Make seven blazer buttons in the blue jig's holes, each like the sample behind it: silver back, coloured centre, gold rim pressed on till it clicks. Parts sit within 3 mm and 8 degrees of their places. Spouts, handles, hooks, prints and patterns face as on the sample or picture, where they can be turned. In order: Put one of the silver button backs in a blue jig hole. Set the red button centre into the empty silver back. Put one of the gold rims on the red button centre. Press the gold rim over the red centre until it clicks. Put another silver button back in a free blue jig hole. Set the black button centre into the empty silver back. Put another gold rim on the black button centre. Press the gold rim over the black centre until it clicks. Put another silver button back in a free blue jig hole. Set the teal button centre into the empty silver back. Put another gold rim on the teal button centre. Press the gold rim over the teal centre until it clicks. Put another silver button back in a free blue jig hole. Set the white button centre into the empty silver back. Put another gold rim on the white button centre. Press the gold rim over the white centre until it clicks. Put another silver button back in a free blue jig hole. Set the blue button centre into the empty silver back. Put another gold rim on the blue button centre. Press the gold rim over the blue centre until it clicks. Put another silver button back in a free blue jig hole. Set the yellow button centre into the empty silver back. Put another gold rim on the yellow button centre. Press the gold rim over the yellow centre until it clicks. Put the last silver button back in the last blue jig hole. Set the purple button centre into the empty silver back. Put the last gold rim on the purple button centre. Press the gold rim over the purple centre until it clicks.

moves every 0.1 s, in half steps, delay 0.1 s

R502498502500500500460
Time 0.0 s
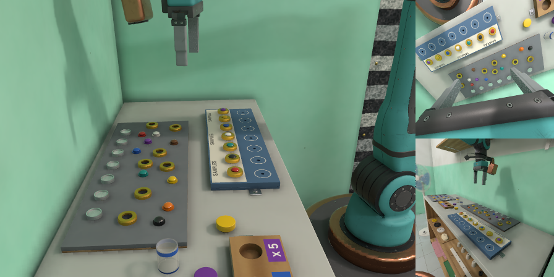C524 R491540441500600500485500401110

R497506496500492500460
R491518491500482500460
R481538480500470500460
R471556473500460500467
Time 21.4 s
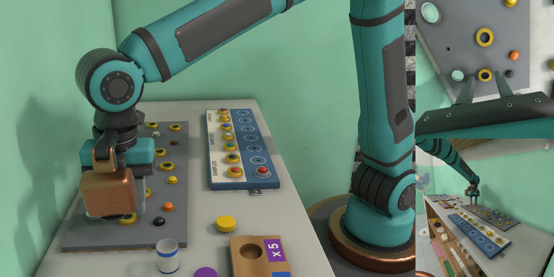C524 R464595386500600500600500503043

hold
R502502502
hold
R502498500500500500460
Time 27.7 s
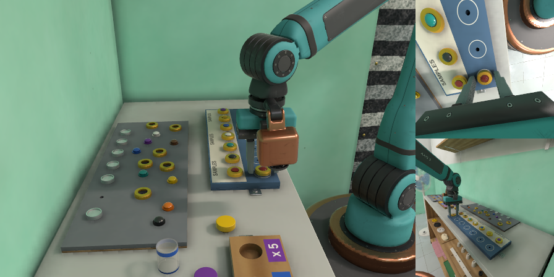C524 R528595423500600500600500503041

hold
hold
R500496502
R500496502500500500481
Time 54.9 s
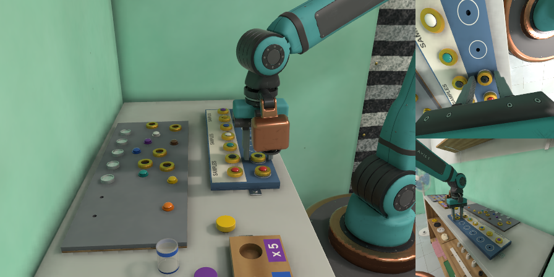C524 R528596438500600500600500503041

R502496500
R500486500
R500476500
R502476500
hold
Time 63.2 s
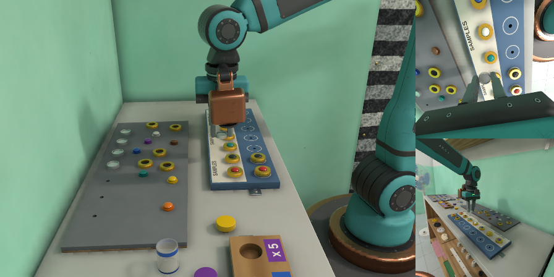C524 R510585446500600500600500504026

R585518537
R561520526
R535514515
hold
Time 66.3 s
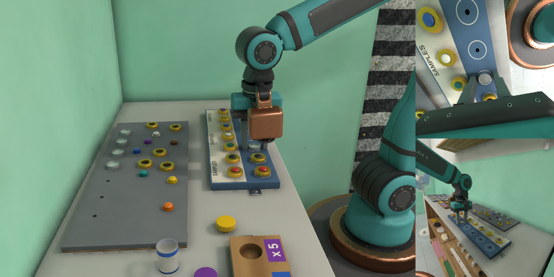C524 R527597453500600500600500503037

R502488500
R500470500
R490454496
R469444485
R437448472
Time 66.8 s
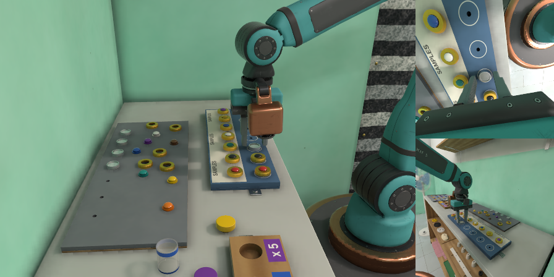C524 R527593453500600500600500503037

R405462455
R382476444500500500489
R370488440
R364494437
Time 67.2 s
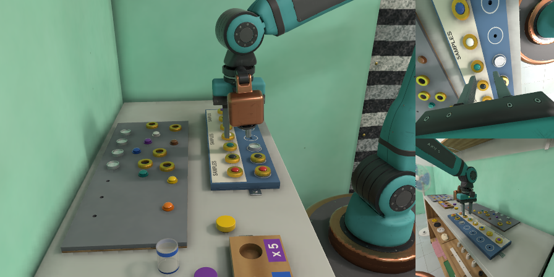C524 R514586447500600500600500504029

R364498437
R364500436
R364500437
R370504440
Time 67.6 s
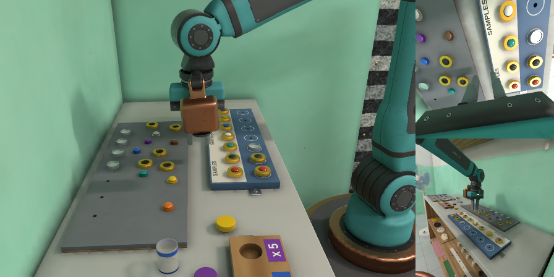C524 R492586437500600500600500503026

R380506444
R399510453
R425510466
R453508478
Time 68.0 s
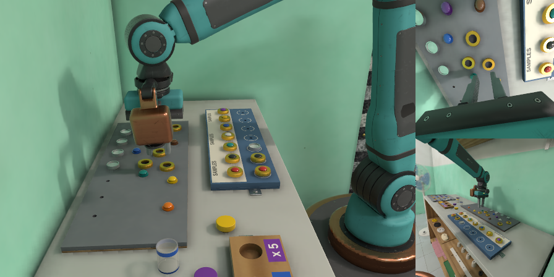C524 R472587427501600500600499503026

hold
hold
R498498500
hold
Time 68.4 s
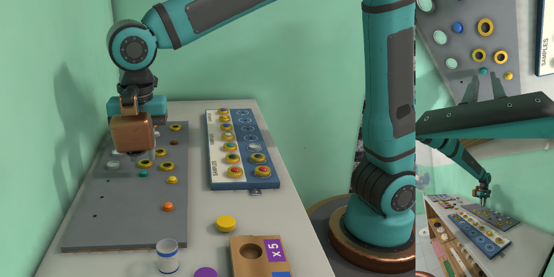C524 R466588425500600500600500503026

hold
hold
hold
R502496504
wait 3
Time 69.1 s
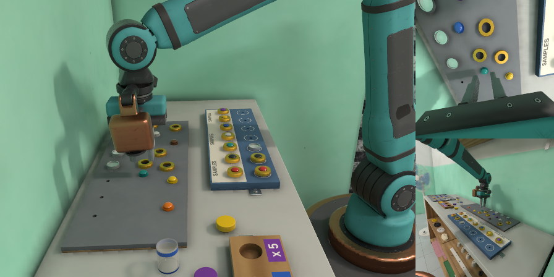C524 R466588425500600500600500503026

hold
R502516502
R500532502
R500540502
R500538502
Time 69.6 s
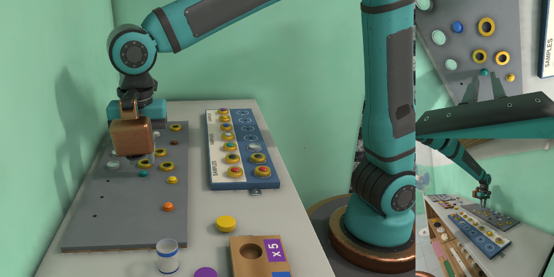C524 R465591425500600500600500503026

R502528502
R502518502
R502510502
hold
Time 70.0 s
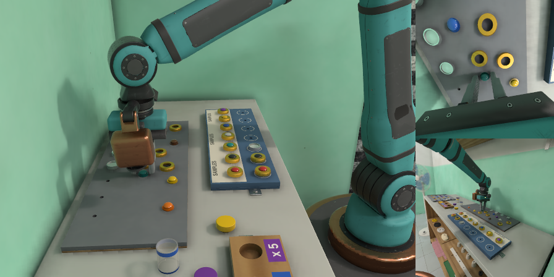C524 R465596425500600500600500503026

hold
R502498500500500500495
hold
R502496500500500500495
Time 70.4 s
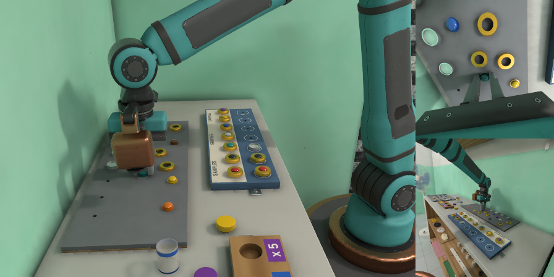C524 R465597425500600500600500503021

hold
R502496502500500500495
hold
R502498502500500500495
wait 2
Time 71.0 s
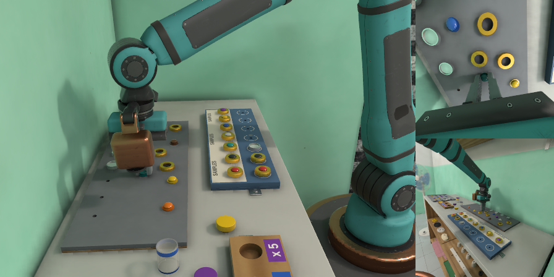C524 R465597425500600500600500503015

R502474502
R506452502
R524438511
R547440522
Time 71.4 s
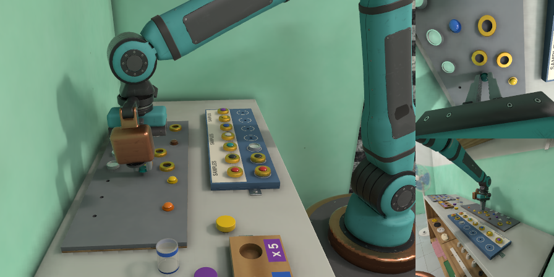C524 R466593425500600500600500503015

R583454539
R612468552
R630482558
R638490563
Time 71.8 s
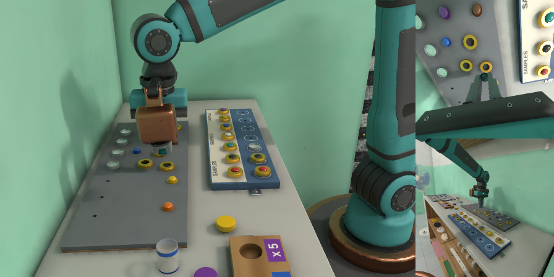C524 R479586431500600500600500503015

R640496563500500500500
R642498563
R642498563
R640500563
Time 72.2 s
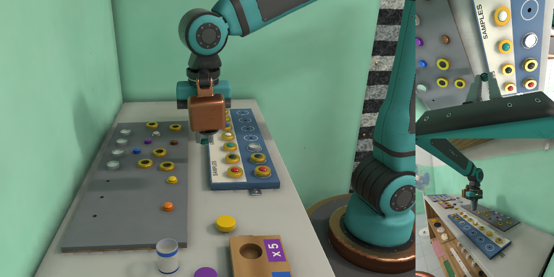C524 R501586441499600500600501503015

R630504558
R616508552
R591512541
R565512530
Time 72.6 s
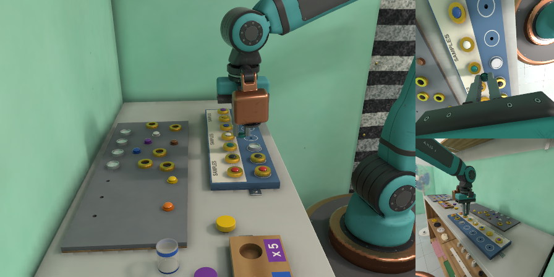C524 R521587450499600500600501503015

R537508517
hold
R508500502
R504498500
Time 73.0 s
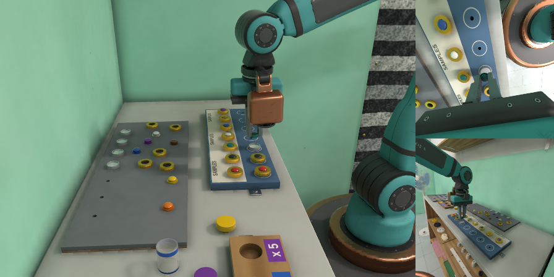C524 R527588453500600500600500503015

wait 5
R502498498
hold
hold
hold
R502514500
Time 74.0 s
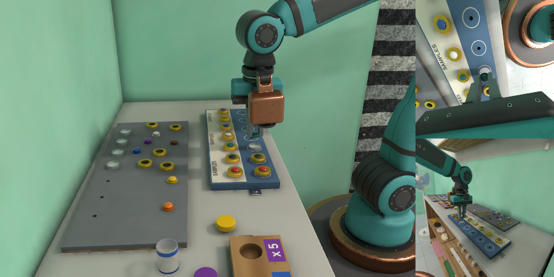C524 R527588453500600500600500503015

R502526500
R502532500
R502530500
R502522500
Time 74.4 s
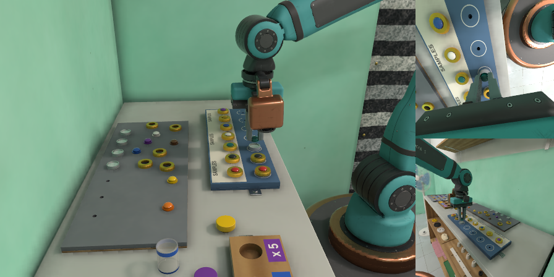C524 R527591453500600500600500503015

R502514500
R502508500
hold
hold
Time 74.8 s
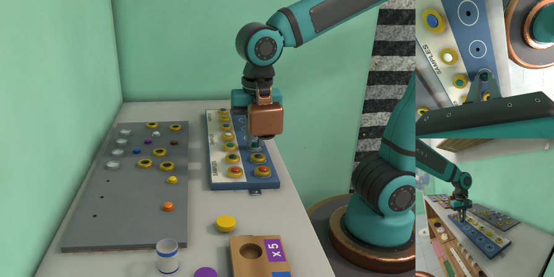C524 R527595453500600500600500503015

hold
R502500500500500500511
hold
hold
hold
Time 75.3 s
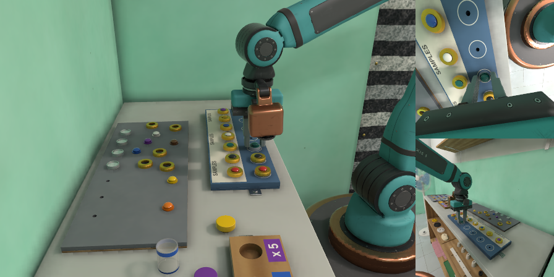C524 R527595453500600500600500503026

R502488500
R502472500
R490456496500498500500
R468452487500496500500
R437458474500490500500
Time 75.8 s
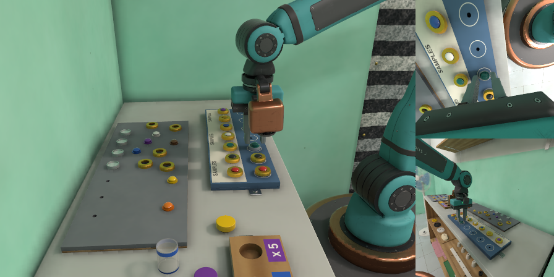C524 R527592453500600500600500504026

R406470460500486500500
R385482450500482500517
R372490444500480500500
R367496442500480500500
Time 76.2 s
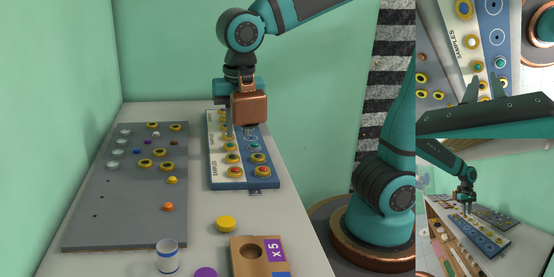C524 R514586447500600500599500510026

R366500442500480502500
R371504445500480502500
R381508449500482502500
R401512458500484500500
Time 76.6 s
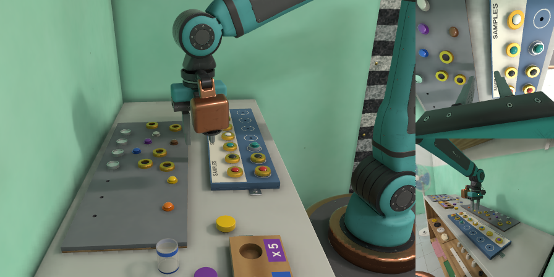C524 R493586438500600500598500521043

R427514470500488500500
R453512481
R476506491499496502500
hold
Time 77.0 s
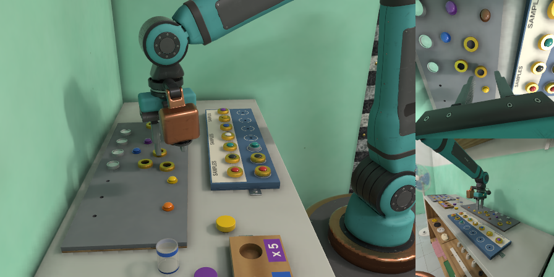C524 R479589432501600501596499528043

hold
R502498501
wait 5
R503498503
hold
hold
hold
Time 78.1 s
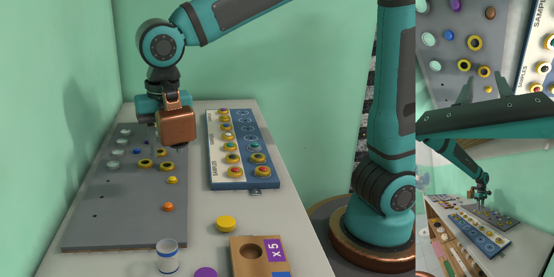C524 R478589432500600500596500529043

R499514502
R499532504
R499540504
R499538502
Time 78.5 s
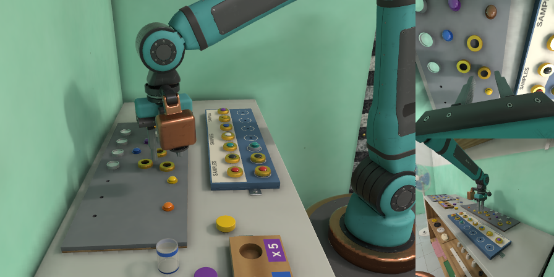C524 R477592432500600500596500529043

R502526501
R502518501
hold
R501504502
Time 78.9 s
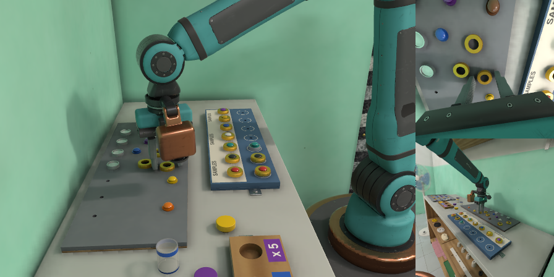C524 R477597432500600500596500529043

hold
R501498502498500499460
R502496501498500499460
R502496501500500500460
